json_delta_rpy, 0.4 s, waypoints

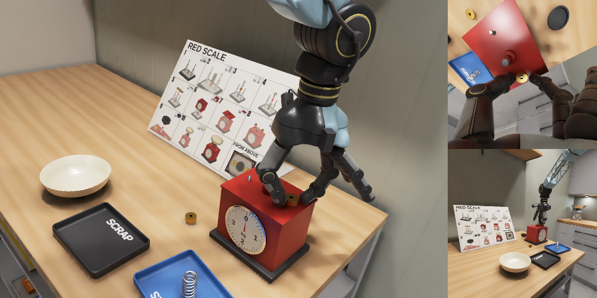R 601 -517 155, 0 1 -100, 53 -85 -1, 26, tips 0 -25 176, 30 123 158, 0 24 178, -30 123 158. Camera 72 -541 514, 84 25 -49, 34 -94 9

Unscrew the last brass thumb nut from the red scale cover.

{"arm": {"position": {"x": 0.9, "y": 1.0, "z": -0.7}, "rotation": {"roll": 0.1, "pitch": 0.1, "yaw": -0.5}, "grip": 0.03, "thumb": {"thumb_x": 0.0, "thumb_y": 11.4, "thumb_z": -4.5}, "index": {"index_x": 0.0, "index_y": -5.9, "index_z": 5.1}, "middle": {"middle_x": 0.0, "middle_y": -18.6, "middle_z": -6.1}, "ring": {"ring_x": 0.0, "ring_y": -7.0, "ring_z": 5.4}}}
